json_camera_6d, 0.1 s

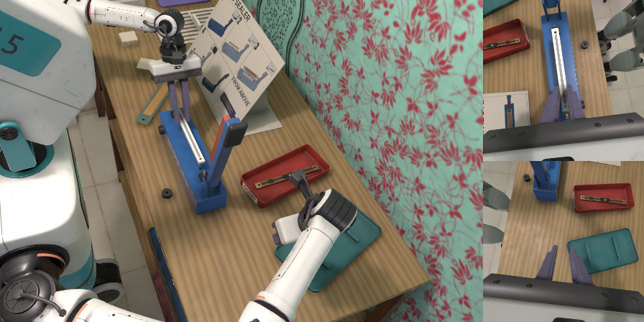R 97 166 1005, -22 31 92, 93 -22 30, 29. L -165 -121 1267, 5 86 50, -92 24 -32, 17. Base. Camera 1028, 10 -64 -76
{"right": {"position": [0.097, 0.166, 1.005], "rotation": [-0.297, -0.924, 0.241, 0.928, -0.220, 0.301], "gripper": 0.029}, "left": {"position": [-0.165, -0.121, 1.267], "rotation": [0.399, 0.440, -0.804, -0.915, 0.242, -0.322], "gripper": 0.017}, "base": [0.000, 0.000, 0.000]}

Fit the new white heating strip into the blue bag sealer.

{"right": {"position": [0.097, 0.166, 1.005], "rotation": [-0.297, -0.924, 0.241, 0.928, -0.220, 0.301], "gripper": 0.029}, "left": {"position": [-0.165, -0.117, 1.273], "rotation": [0.399, 0.439, -0.805, -0.915, 0.243, -0.321], "gripper": 0.000}, "base": [0.000, 0.000, 0.000]}
